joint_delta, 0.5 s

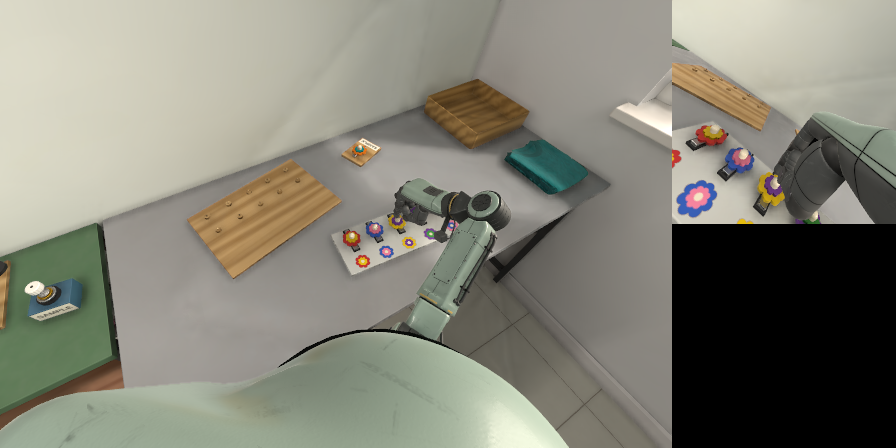R joints 12 23 93 55 -94 -55, 649 81 68, 8 34 -94, 48 81 33, 0, tips 27 53 97, 23 56 149, 8 53 90, -13 49 80. Torso joints 569. Base. Head 24 54. Camera 97 29 740, 54 24 -81, 41 -91 0

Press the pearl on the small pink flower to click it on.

R462432601486507547500t501501500i500502501m500500500r500500500 B500500500
